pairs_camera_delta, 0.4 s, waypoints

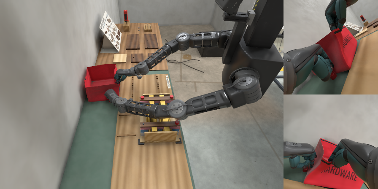R -184 -83 1232, -54 71 45, -84 -47 -27, 0, tips 5 51 119, 20 32 117, 6 45 63, -10 43 56. L -230 17 1244, -36 24 90, 51 86 -2, 0, tips 21 -44 81, 18 -48 125, 6 -44 75, -10 -40 66. Base. Camera 1698, -1 -71 -70

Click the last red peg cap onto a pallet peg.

R: position x=+0 y=-6 z=-6 grip=+3 thumb thumb_x=+8 thumb_y=-23 thumb_z=+5 index index_x=-5 index_y=+35 index_z=+9 middle middle_x=+0 middle_y=-1 middle_z=+9 ring ring_x=+0 ring_y=-4 ring_z=+7 | L: position x=+0 y=-3 z=+3 rotation rx=+0.0 ry=-0.4 rz=-0.4 thumb thumb_x=+0 thumb_y=+0 thumb_z=+0 index index_x=-1 index_y=-1 index_z=+0 middle middle_x=+0 middle_y=+0 middle_z=+0 ring ring_x=+0 ring_y=+0 ring_z=+0 | base forward=+0 left=+0 turn_left=+0.0
